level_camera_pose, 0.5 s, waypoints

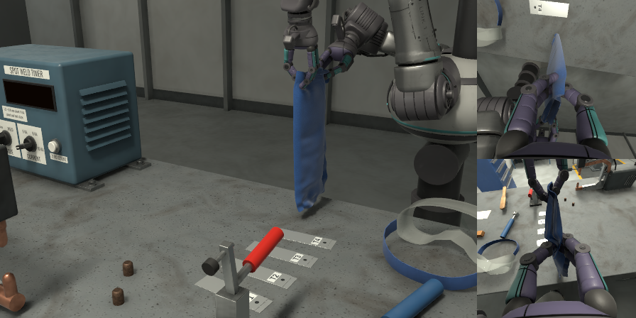R 154 158 912, -54 47 -70, -79 -1 61, 0, tips 0 -4 98, 8 3 99, -8 3 98. L 104 155 835, 8 98 16, -89 0 46, 0, tips 0 4 97, 8 -3 98, -8 -3 98. Camera 1272, -1 33 94, 100 2 0
R539539478446547430421499561000t500500500i500500500m500500500 L526539459508598516411500546000t500500500i500500500m500500500

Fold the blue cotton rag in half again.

R534544480446547430421500561000t500519489i500484491m500487493 L521544460515598512412508546000t500483490i500514492m500514492
